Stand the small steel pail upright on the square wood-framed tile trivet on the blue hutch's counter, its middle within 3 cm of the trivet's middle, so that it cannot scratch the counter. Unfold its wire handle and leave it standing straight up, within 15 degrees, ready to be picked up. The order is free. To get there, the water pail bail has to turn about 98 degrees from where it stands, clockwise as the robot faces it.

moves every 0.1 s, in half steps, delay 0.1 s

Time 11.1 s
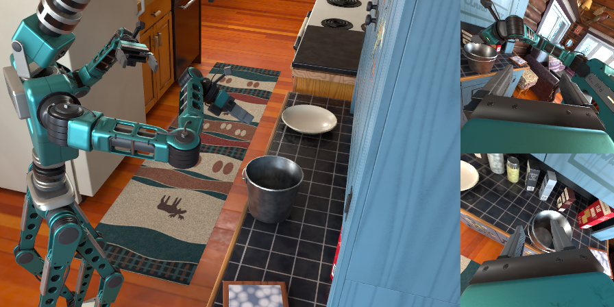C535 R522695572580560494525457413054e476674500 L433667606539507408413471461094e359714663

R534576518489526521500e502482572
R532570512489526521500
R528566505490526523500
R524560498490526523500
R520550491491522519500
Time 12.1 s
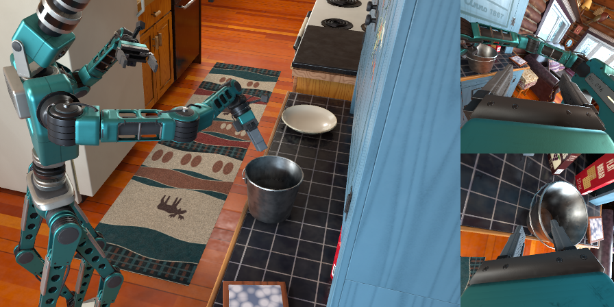C535 R534722573551575457507447416054e473675531 L433667607539507408413471461094e359714663

hold
hold
R505508497
R513522488
R522534482
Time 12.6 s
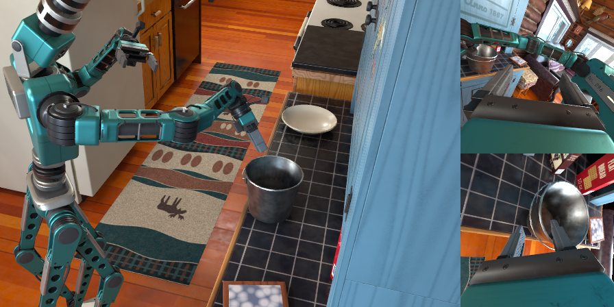C535 R535724572551575457507447416054e473676531 L433667607539507408413471461094e359714663

R527538478
R525536479
R520530480
R514518484
R509506485
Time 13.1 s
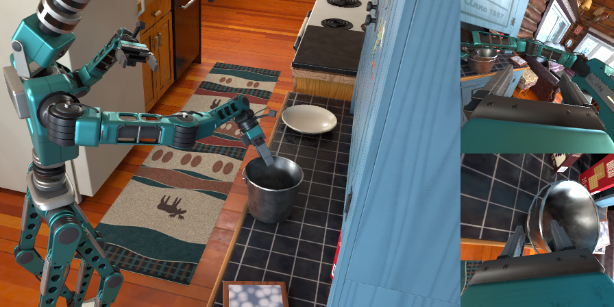C535 R541733567551575457507447416054e472680530 L433667607539507408413471461094e359714663

R503494489
R501482496
R500472500
R500464500500500500460
R499454498502500499460
